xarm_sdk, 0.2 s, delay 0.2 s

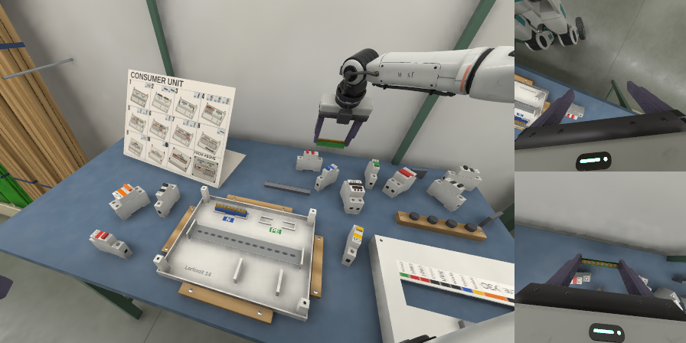R 631 -438 95, 28 -15 -95, -50 -87 -1, 89. L 360 354 163, 0 0 -100, 0 100 0, 128. Base. Camera 150 -26 473, 71 -23 -67, -30 -95 0
right.set_servo_cartesian([630.7, -437.8, 94.6, -179.5, -18.7, -29.9])
right.set_gripper_position(590)
left.set_servo_cartesian([359.9, 353.5, 163.1, 180.0, 0.0, -180.0])
left.set_gripper_position(850)
base.move(0.0, 0.0, 0.0)

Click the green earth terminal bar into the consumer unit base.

right.set_servo_cartesian([566.1, -349.5, 126.3, -178.8, -21.1, -31.4])
right.set_gripper_position(527)
left.set_servo_cartesian([359.7, 353.7, 163.1, 180.0, 0.0, -180.0])
